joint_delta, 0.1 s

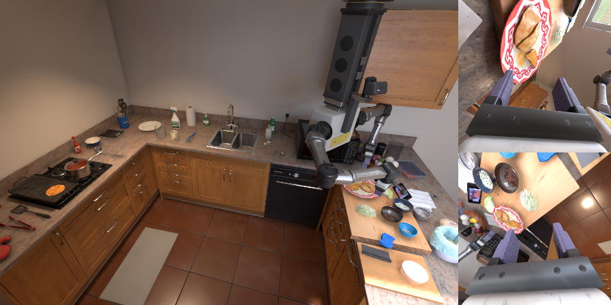R joints 79 44 -79 109 -85 79 -122, 487 -138 391, -6 33 -94, 8 -94 -33, 62. L joints 21 93 -103 117 39 33 80, 161 375 168, 43 -73 -53, 27 -46 85, 71. Torso joints 711. Base. Camera 847 -1425 1280, -71 46 -54, 54 84 1

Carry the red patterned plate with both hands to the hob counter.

R462494493550492423526492 L498495499493501503498494 T498 B500500500
